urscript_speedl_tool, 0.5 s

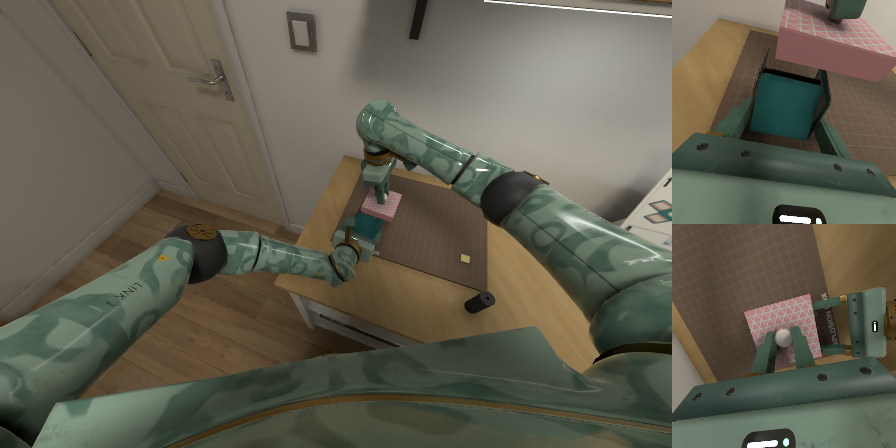R 130 470 415, 22 97 -12, -46 -1 -89, 23. L 89 579 379, 41 42 81, 89 0 -45, 81. Base. Camera 1415, 0 83 56, 100 0 0

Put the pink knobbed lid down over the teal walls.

speedl(in_tool([-0.036, 0.036, 0.008, -0.01, 0.01, 0.02]), a=5) # right
rq_move(206) # right
speedl(in_tool([0.000, 0.000, 0.000, 0.00, 0.00, 0.00]), a=5) # left
rq_move(74) # left
set_base([0.000, 0.000, 0.000])
